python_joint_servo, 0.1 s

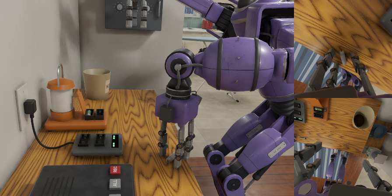R joints 141 52 -81 89 -66 98 -111, 576 8 327, 0 0 -100, 0 -100 0, 128. L joints 28 87 -2 104 84 -85 71, 490 454 23, 0 -1 -100, 75 -66 0, 48. Torso joints 366. Camera 644 1056 386, -12 -94 -32, -99 11 5
right.servo_j([2.468, 0.916, -1.408, 1.549, -1.159, 1.703, -1.944])
right.gripper.move(0.128)
left.servo_j([0.483, 1.520, -0.029, 1.815, 1.458, -1.482, 1.231])
left.gripper.move(0.048)
torso.move(0.366)

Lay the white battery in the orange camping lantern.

left.gripper.move(0.007)
